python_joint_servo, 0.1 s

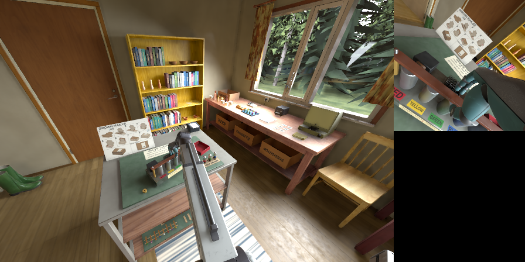R joints 24 96 119 20 -63 -34, 704 -221 159, 2 0 -100, 100 10 2, 34, tips 15 23 121, 23 72 123, 6 72 123, -9 32 78, -18 32 70. Torso joints 588. Base. Camera 24 114 797, 67 -54 -51, -63 -78 0
arm.servo_j([0.426, 1.677, 0.119, 0.346, -1.106, -0.591])
arm.gripper.move(0.034)
arm.move_thumb(0.015, 0.023, 0.121)
arm.move_index(0.023, 0.072, 0.123)
arm.move_middle(0.006, 0.072, 0.123)
arm.move_ring(-0.009, 0.032, 0.078)
arm.move_little(-0.018, 0.032, 0.070)
torso.move(0.588)
base.move(0.000, 0.000, 0.000)

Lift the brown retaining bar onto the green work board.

arm.servo_j([0.426, 1.669, 0.118, 0.347, -1.097, -0.594])
arm.gripper.move(0.025)
arm.move_thumb(0.015, 0.027, 0.121)
arm.move_index(0.023, 0.066, 0.123)
arm.move_middle(0.006, 0.067, 0.123)
arm.move_little(-0.018, 0.032, 0.071)
